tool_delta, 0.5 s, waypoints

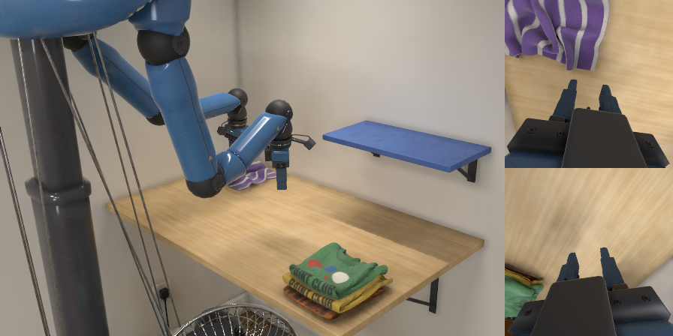R 64 634 1605, 2 99 14, 6 -14 99, 37. L -78 683 1988, -3 100 9, 66 8 -74, 39. Base. Camera 815, -1 34 94, 100 4 0

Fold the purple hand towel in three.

R501489575 L498505583500500500500 B500500500
